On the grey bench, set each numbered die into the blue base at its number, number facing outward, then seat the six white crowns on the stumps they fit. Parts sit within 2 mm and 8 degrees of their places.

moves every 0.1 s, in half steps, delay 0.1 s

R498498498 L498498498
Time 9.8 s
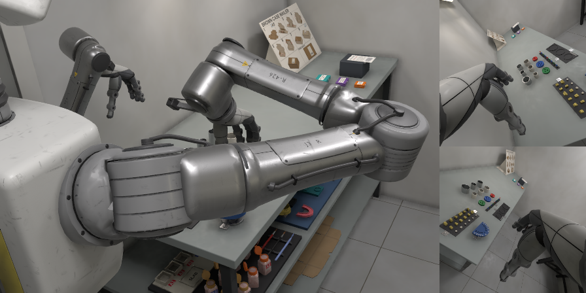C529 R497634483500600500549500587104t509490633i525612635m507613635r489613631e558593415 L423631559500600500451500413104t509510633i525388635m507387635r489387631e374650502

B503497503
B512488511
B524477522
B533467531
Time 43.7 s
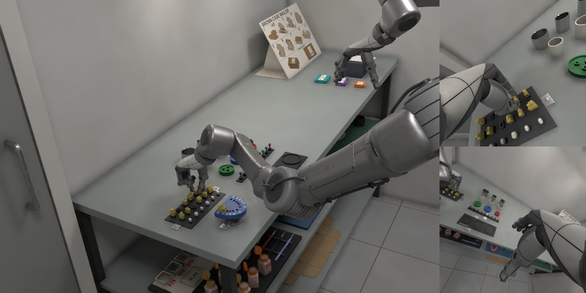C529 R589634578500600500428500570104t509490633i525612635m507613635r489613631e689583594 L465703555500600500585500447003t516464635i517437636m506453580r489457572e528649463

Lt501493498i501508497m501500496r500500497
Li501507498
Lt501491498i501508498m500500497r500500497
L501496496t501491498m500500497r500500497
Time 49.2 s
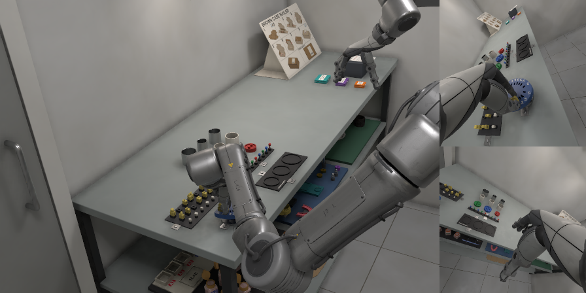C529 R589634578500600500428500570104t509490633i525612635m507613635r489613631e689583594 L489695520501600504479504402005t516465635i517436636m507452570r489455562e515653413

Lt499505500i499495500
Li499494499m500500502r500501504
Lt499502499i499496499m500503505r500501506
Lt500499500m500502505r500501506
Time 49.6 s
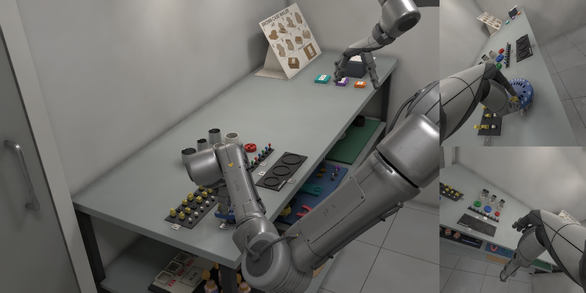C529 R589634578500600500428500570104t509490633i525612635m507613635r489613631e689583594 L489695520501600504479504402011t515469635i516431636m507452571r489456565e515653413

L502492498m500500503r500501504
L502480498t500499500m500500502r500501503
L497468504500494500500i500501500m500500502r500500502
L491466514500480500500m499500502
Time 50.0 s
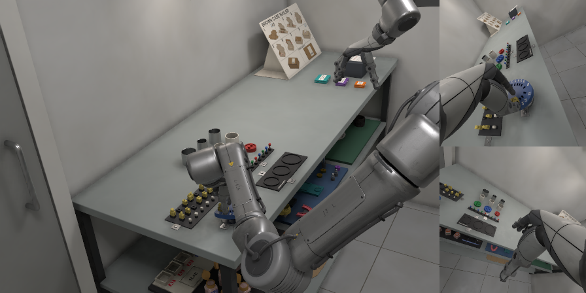C529 R589634578500600500428500570104t509490633i525612635m507613635r489613631e689583594 L489693520501600504479504402010t516468634i516430635m507454576r489457571e514653413

L486472526500468500500t500498500i500503500m499499504
L483484533500464500500t500497499i500503499
L482494537498462502500t500499500i500501500
L480500537498460502500t500499500i500502500
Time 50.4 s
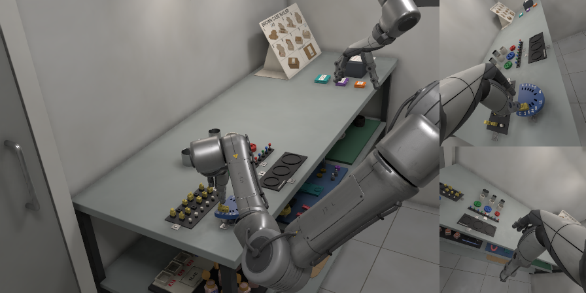C529 R589634578500600500428500570104t509490633i525612635m507613635r489613631e689583594 L486688526501600504501504400006t516466634i517433635m506453579r489456571e516654420

L480502537500460502500t500495499i501505499m500500498r500500498
L482504535500462502500t500501500i500501500m500500501r500501500
L483504533500460502500t500501500m500500501r500500501
L483502533498460502500r500500501
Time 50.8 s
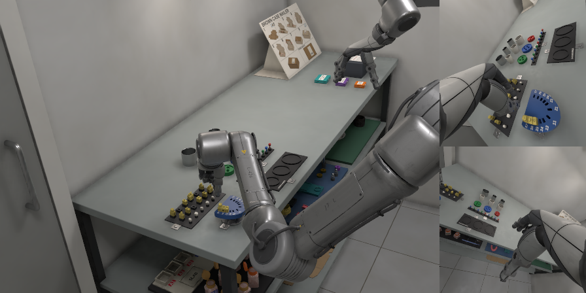C529 R589634578500600500428500570104t509490633i525612635m507613635r489613631e689583594 L482689534500600503529502404004t516464634i517435635m507453579r489457571e521657429

L481502535498460502500
L481504535500462500500
L481506535500460500500
L481506533498460502500
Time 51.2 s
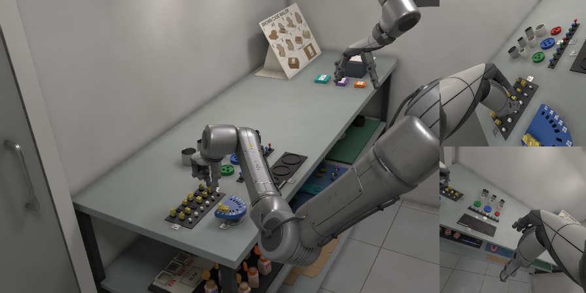C529 R589634578500600500428500570104t509490633i525612635m507613635r489613631e689583594 L477690541500600502555501417006t516465634i517434635m507453580r489457571e525658441

L482508535498460502500
L480512537500462502500
L483518531500464502500e513480556
L490526520500468500500e504480540
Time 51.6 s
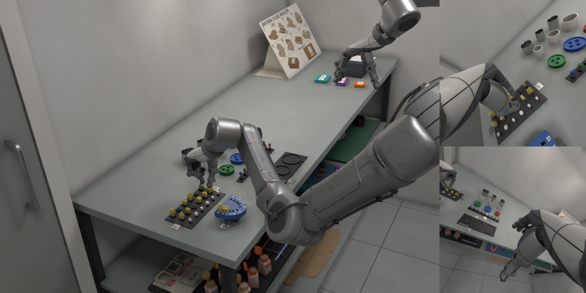C529 R590634578500600500428500570104t509490633i525612635m507613635r489613631e689583594 L473692549500600501576500435006t516465634i517434635m507453580r489457571e529655453

L494530507500476500500e499486522
L496526499e500494512
L499520496
hold
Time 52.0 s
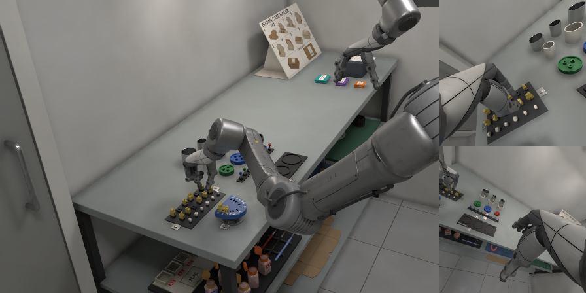C529 R589634578500600500428500570104t509490633i525612635m507613635r489613631e689583594 L472698551500600500585500447006t516465634i517434635m507453580r489457571e529654456

hold
hold
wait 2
L500506498500498500500
L500514498
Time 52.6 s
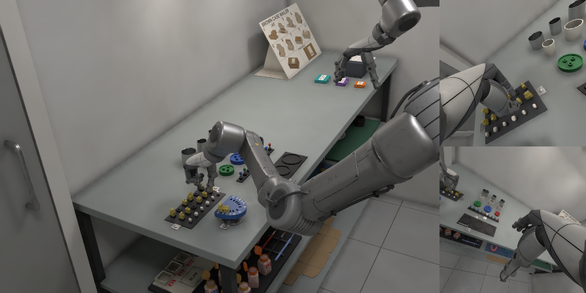C529 R589634578500600500428500570104t509490633i525612635m507613635r489613631e689583594 L472699551500600500585500447006t516465634i517434635m507453580r489457571e529654456

L500518498500498500500
L501516496500496500500
L501510496
hold
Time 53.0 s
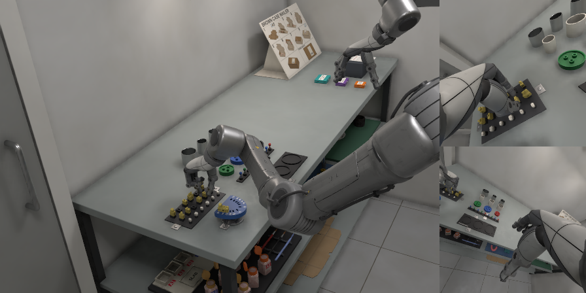C529 R589634578500600500428500570104t509490633i525612635m507613635r489613631e689583594 L472703551500600500586500449006t516465634i517434635m507453580r489457571e530654457

hold
Li500501500
Lt500497500i500504500
Li500505500
Lt501497500i501505500
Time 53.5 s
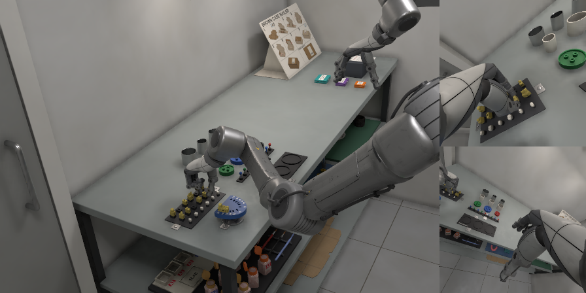C529 R589634578500600500428500570104t509490633i525612635m507613635r489613631e689583594 L472703551500600500586500449003t516464634i517436636m507453580r489457571e530654457

Lt500498500i501503499
Lt500494498i501507497m500500497r500500497
hold
Lt501492498i501507498m500500496r500500497
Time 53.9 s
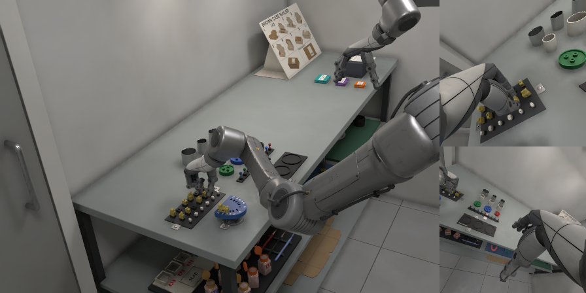C529 R589634578500600500428500570104t509490633i525612635m507613635r489613631e689583594 L472703551500600500586500449003t516464634i517438635m507453578r489457569e530654457

L500496498t501492498m500500497r500500497
L500484498t501493498m500500497r500500497e486490499
L501472496500502500500t501493498m500500497r500500497e480488496
L501456494500510500500
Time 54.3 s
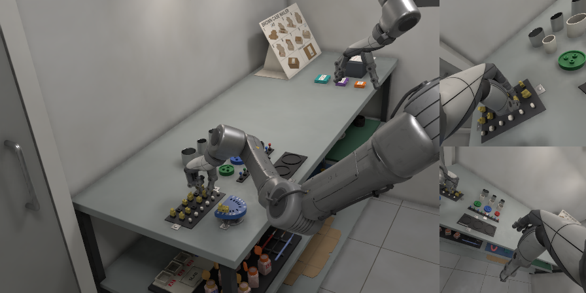C529 R590634578500600500428500570104t509490633i525612635m507613635r489613631e689583594 L472701551500600500586500448002t516463634i517437636m507453574r489457565e528654456

L504446491500520500500m500500497r500499497
L510444482500528500500
L514452470500534500500m500500497r500499498
L520462463500538500500
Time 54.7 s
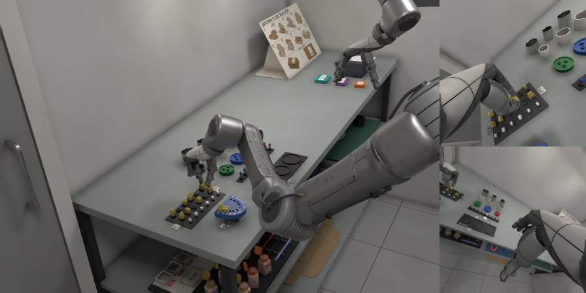C529 R589634578500600500428500570104t509490633i525612635m507613635r489613631e689583594 L474690548499600500575500433002t516463634i517437636m507452571r489456562e524654449

L523472460500538498500
L525484456500538498500
L525490456500538498500
L525494456500538498500
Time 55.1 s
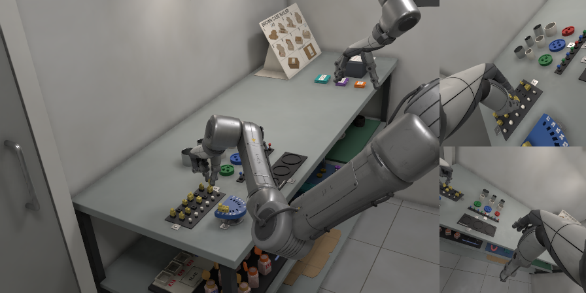C529 R589634578500600500428500570104t509490633i525612635m507613635r489613631e689583594 L479686540499600500553501415002t516463634i517437636m507452570r489455562e520655436

L525496456500538498500
L524498454500538500500
L526498454500538498500
L526498454500538498500
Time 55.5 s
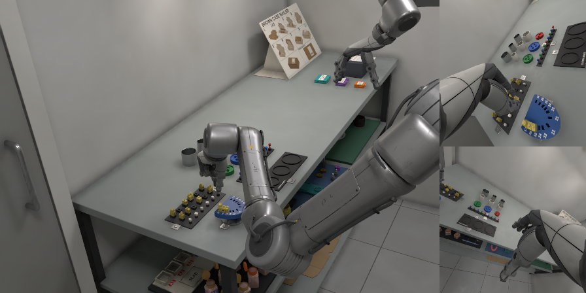C529 R589634578500600500428500570104t509490633i525612635m507613635r489613631e689583594 L485686531499600500528501404002t516463634i517437636m507452570r489455562e516654424

L526500452498536498500
L528502453498536498500
L528508455500534498500
L520518463500528498500
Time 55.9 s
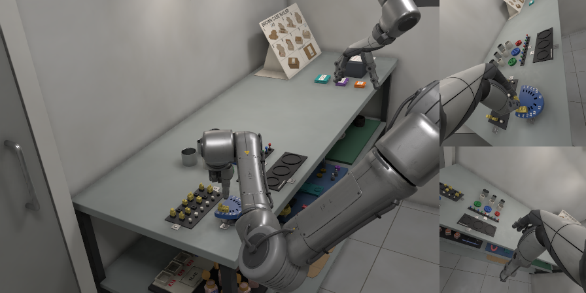C529 R589634578500600500428500570104t509490633i525612635m507613635r489613631e689583594 L490687522499600500503500400002t516463634i517437636m507452570r489455562e513652414

L511526478500520498500
L506528489500512498500
L503524495
L500512498
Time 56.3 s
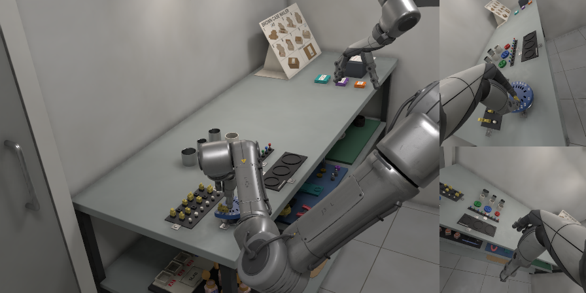C529 R589634578500600500428500570104t509490633i525612635m507613635r489613631e689583594 L492692519500600500493500400002t516463634i517437636m507452570r489455562e513652411

hold
hold
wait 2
L498500498502498500500
L496502499504496499500
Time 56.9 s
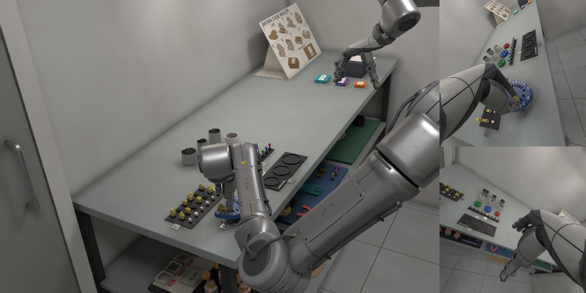C529 R589634578500600500428500570104t509490633i525612635m507613635r489613631e689583594 L492693519500600501493501400002t516463634i517437636m507452570r489455562e513652411

L496502497
L498502498
L500504498
L502508498
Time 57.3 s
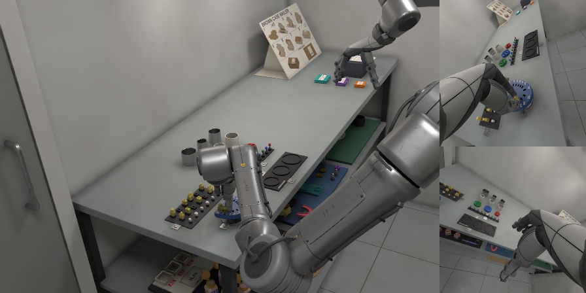C529 R589633578500600500428500570104t509490633i525612635m507613635r489613631e689583594 L491693519501600502495502400002t516463634i517437636m507452570r489455562e514653410

L500508498
L500508498
L501504496502500500500
hold
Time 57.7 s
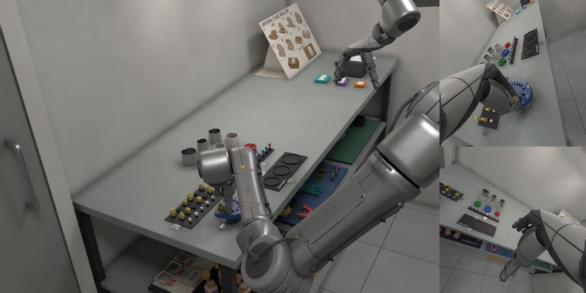C529 R589634578500600500428500570104t509490633i525612635m507613635r489613631e689583594 L491695519501600502495502400002t516463634i517437636m507452570r489455562e515653410

hold
hold
hold
Lt501497499i501504499r500499500
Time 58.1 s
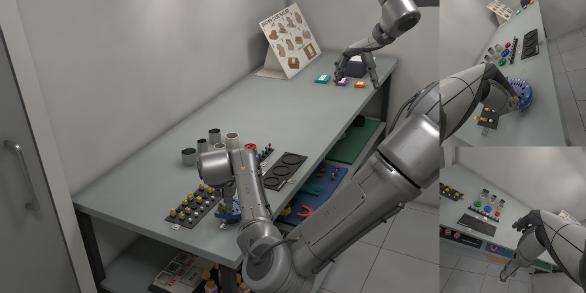C529 R589634578500600500428500570104t509490633i525612635m507613635r489613631e689583594 L491695519501600503495503400002t516463634i517437636m507452570r489455562e515653410

Lt500501500i500501500r500500499
Li500499500r500501500
Lr500501500
Lt500501500i500499500
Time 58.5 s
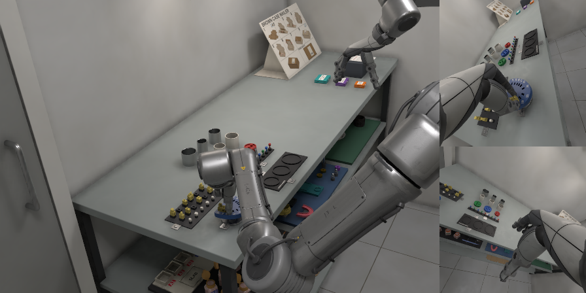C529 R589634578500600500428500570104t509490633i525612635m507613635r489613631e689583594 L491695519501600503495503400004t516464634i517436636m507452570r489456562e515653410

Li500499500
Lt499503500i499497500
hold
Lt500501500i499497500m500500502r500500503
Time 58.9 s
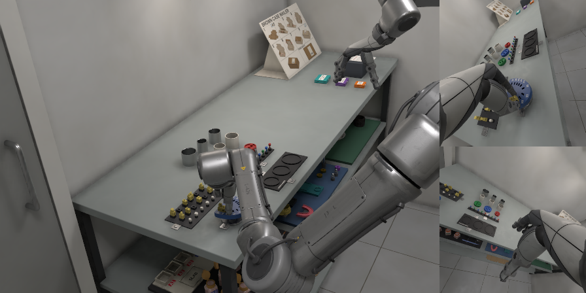C529 R589634578500600500428500570104t509490633i525612635m507613635r489613631e689583594 L491696519501600503495503400007t516466634i517434636m507452570r489456562e515653410

Lm500501505r500501506
L502490498m500500504r500501506
L502478498m500500502r500500505
L492468500500492500500t500501500m500500502r500500504
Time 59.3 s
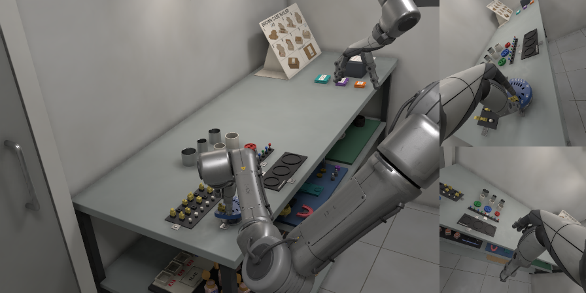C529 R589634578500600500428500570104t509490633i525612635m507613635r489613631e689583594 L491694519501600503495503400009t516467634i516431636m507453574r489457568e514653410

L477464503500480500500m500500502
L466472505500468500500i500503499m500500506
L458484508498462502500t500495499i501507498m500500504r500500499
L454496507498462502500t500500501i500502500m500500503r500500501
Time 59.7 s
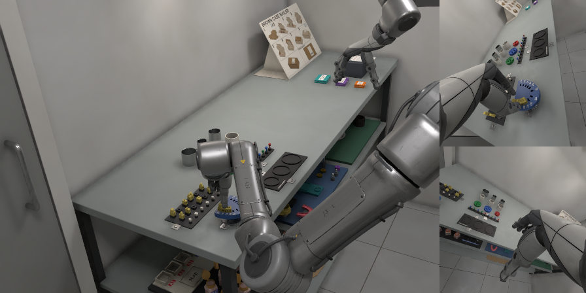C529 R589634578500600500428500570104t509490633i525612635m507613635r489613631e689583594 L486689520500600503512503401008t516468634i517433635m507453578r489457571e514653412

L451500508500462500500t500501500i500499500r500500501
L454504507500460500500t500497499i500503499m500500499r500500499
L456504507500460502500t500499500i500499500m500500501r500499500
L456504505500460502500r500499500
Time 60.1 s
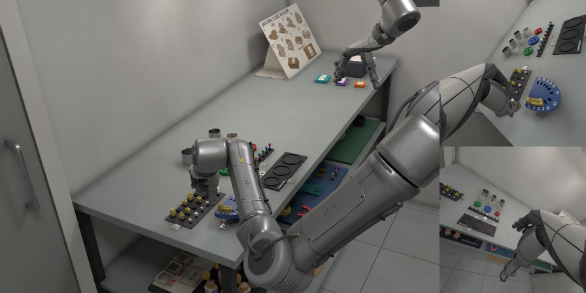C529 R589634578500600500428500570104t509490633i525612635m507613635r489613631e689583594 L476689522500600502539501408004t516465633i517436634m507453579r489457571e517655418

L456504507500460502500t500501501r500500501
L456506507498462502500
L456506507498462502500
L456508507500460500500
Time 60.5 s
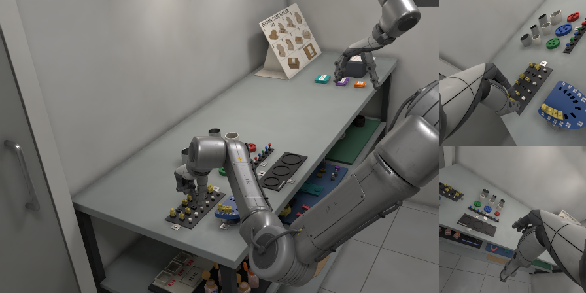C529 R589634578500600500428500570104t509490633i525612635m507613635r489613631e689583594 L466690524500600501563501422006t516466634i517434635m507453581r489456572e519656426

L454514507500460500500
L460520506500464502500
L475528503500470502500
L487530501500478502500
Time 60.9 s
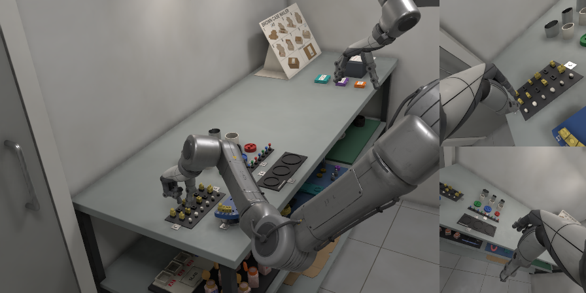C529 R589634578500600500428500570104t509490633i525612635m507613635r489613631e689583594 L457694525500600500581500442006t516466634i517434635m507453581r489456572e521657434

L496528499
L498518498
L501508496
hold
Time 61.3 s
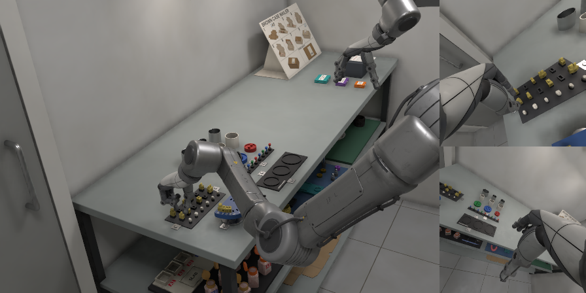C529 R589634578500600500428500570104t509490633i525612635m507613635r489613631e689583594 L456699525500600500585500448006t516466634i517434635m507453581r489456572e523657436

hold
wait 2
L500508498
L500516498
L502518498
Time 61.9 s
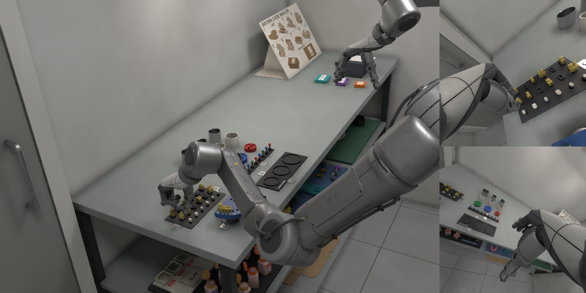C529 R589634578500600500428500570104t509490633i525612635m507613635r489613631e689583594 L456700525500600500585500447006t516466634i517434635m507453581r489456572e523658436

L500514498
L500508498
hold
hold
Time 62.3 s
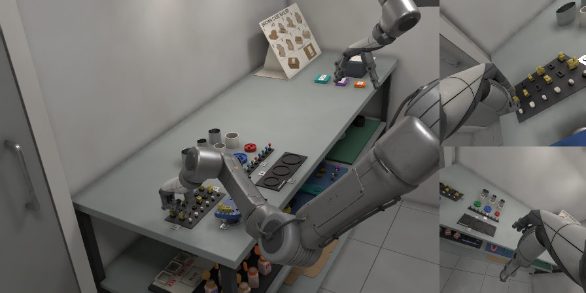C529 R589634578500600500428500570104t509490633i525612635m507613635r489613631e689583594 L456703525500600500585500447006t516466634i517434635m507453581r489456572e524658436

Lt501497500
Lt501494500i500504500
hold
Lt500499500i500502500
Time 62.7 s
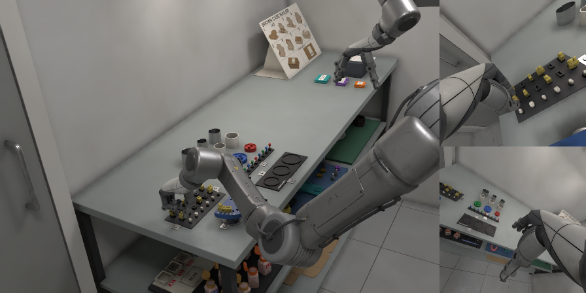C529 R589634578500600500428500570104t509490633i525612635m507613635r489613631e689583594 L456703526500600500585500447002t516463635i517435636m507453581r489456572e524658436

Lt500495498i500503498m500500499r500500499
Lt501492497i501506498m500500496r500500497
Lt501492497r500500497
Lt500493498i501506498m500500496r500500497
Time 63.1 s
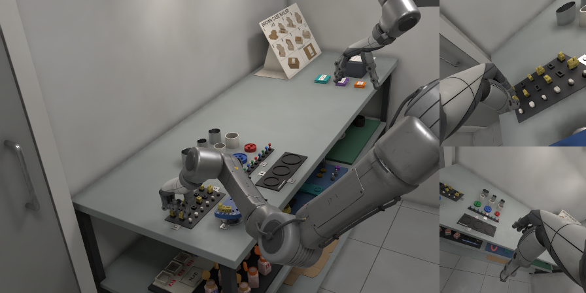C529 R589634578500600500428500570104t509490633i525612635m507613635r489613631e689583594 L456703525500600500585500447001t517461634i517435635m507453578r489456570e524658436

Lt500494498i501507498m500500497r500500497
L500488498t500494499m500500497r500500497
L501474496500502500500t500494498m500500497r500500497
L503456496500508500500
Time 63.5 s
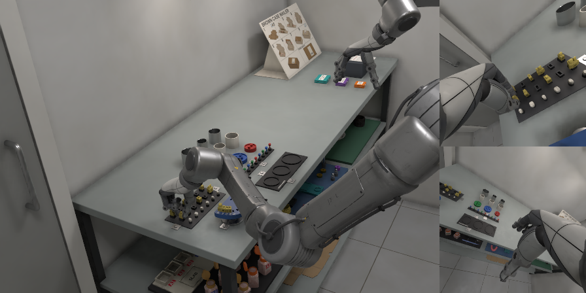C529 R589634578500600500428500570104t509490633i525612635m507613635r489613631e689583594 L456702525500600500585500447001t517462634i517436635m507453574r489456566e523658436

L509444496500516500500t500493498m500500497r500499497e474482486
L524440495500526500500
L537446491500532500500
L547462489500536498500t500493498m500499498r500499499
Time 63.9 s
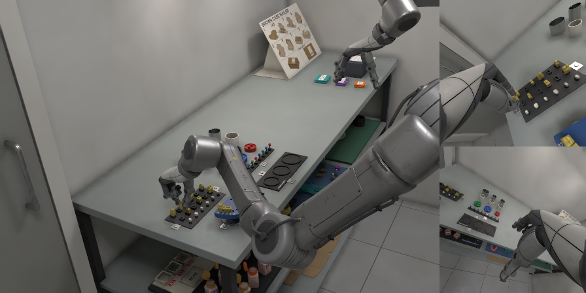C529 R589634578500600500428500570104t509490633i525612635m507613635r489613631e689583594 L459691525499600500577501436001t517462634i517436635m507453571r489455563e519656430

L555474489500536498500
L560486488498536498500
L560492488498536498500
L558496487500538498500
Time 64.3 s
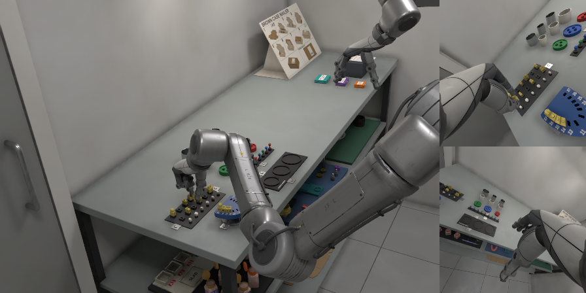C529 R589634578500600500428500570104t509490633i525612635m507613635r489613631e689583594 L471686523499600500558500419002t517462634i517436635m507452569r489455562e518656422

L560500488500538498500
L562500486500536498500
L564500487500536498500t500493498
L562502488500534498500t500493498
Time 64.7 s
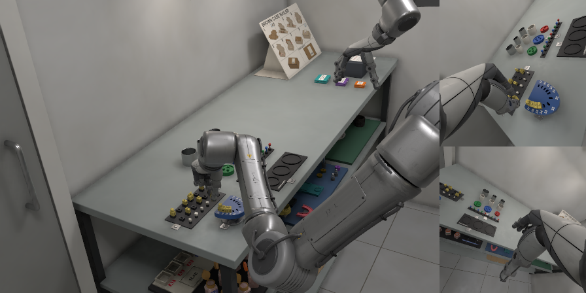C529 R589634578500600500428500570104t509490633i525612635m507613635r489613631e689583594 L483686521499600500535500406002t517462634i517436635m507452569r489455562e518656415

L557510489500532498500t500493498
L543522491500524498500t500493498
L524528493500516498500t500493498
L511528496t500493498
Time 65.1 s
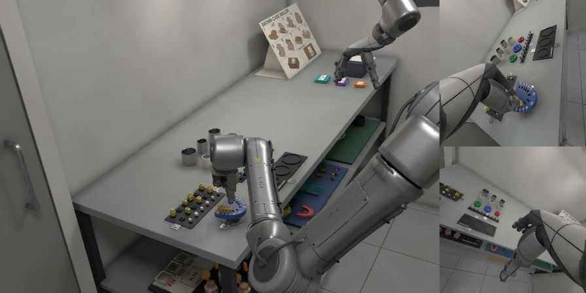C529 R589634578500600500428500570104t509490633i525612635m507613635r489613631e689583594 L493689520500600500515500401002t517461634i517436635m507452569r489455562e518656411

L503520496500502500500t500493498
L502510498t500493498
Lt500493498
Lt500493498
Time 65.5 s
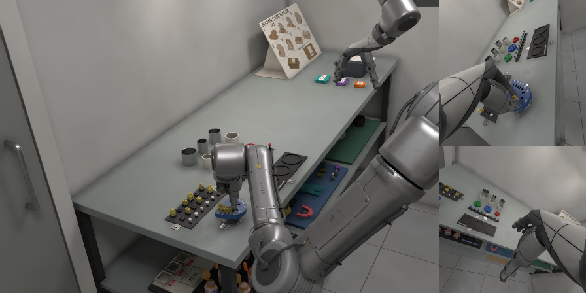C529 R589634578500600500428500570104t509490633i525612635m507613635r489613631e689583594 L494693520500600500513500401002t517461634i517436635m507452569r489455562e519657411

Lt500493498
Lt500493498
Lt500493498
Lt500493498
Lt500493498
Lt500494498
L497500495502500498500t500494498
L495502495504500499500t500494498
L497504495504500499500t500493498
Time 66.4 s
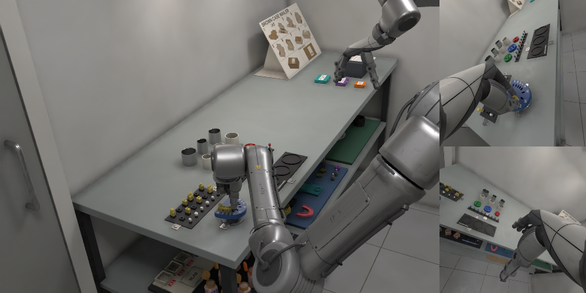C529 R589634578500600500428500570104t509490633i525612635m507613635r489613631e689583594 L493693519500600501513501401002t517462634i517436635m507452569r489455562e519657410

Lt500493498
L500504498t499493498
L500506498t499493498
L502508498t499493498
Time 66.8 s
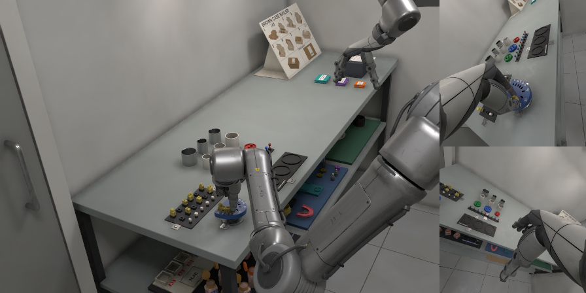C529 R589634578500600500428500570104t509490633i525612635m507613635r489613631e689583594 L493694519501600502513502401002t517462634i517436635m507452569r489455562e520658410

L502508498t499494498
Lt499494498
Lt499493498
Lt499493498
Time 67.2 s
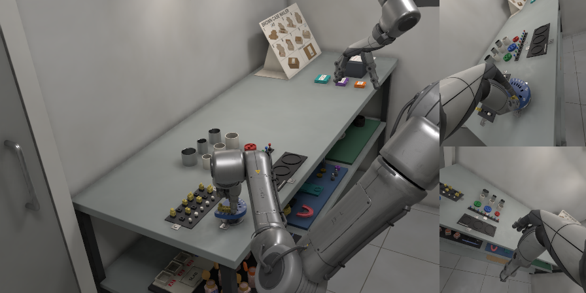C529 R589634578500600500428500570104t509490633i525612635m507613635r489613631e689583594 L493695519501600502513502401002t517462634i517436635m507452569r489455562e520658410

Lt499493498
Lt499493498
Lt499493498
Lt499493498
Lt499493498
Lt499493498
Lt499493498
Lt499493498
Lt500496499i501504499
Lt500499500i500501500
Lt500501500i500499500
hold
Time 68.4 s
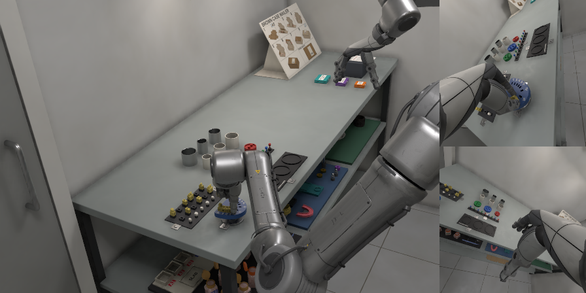C529 R589634578500600500428500570104t509490633i525612635m507613635r489613631e689583594 L493695519501600502513502401003t516462634i517435635m507452569r489455562e520658410

Lt500501500i500499500
Lt500501500i500499500
Lt500502500i500498500
Lt500503500
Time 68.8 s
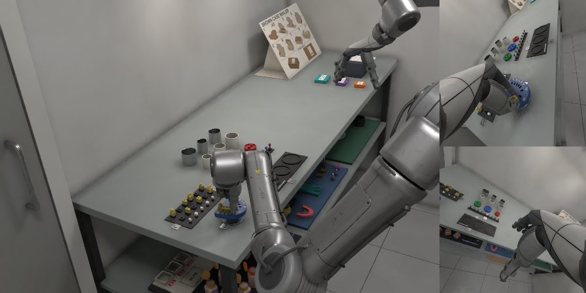C529 R589634578500600500428500570104t509490633i525612635m507613635r489613631e689583594 L493696519501600502513502401005t516464634i517433635m507452569r489455562e520658410

hold
Lt500502500m500502503r500501504
L500494498i499499500m500502505r500501506
L500482498t500501500m500502505r500501506
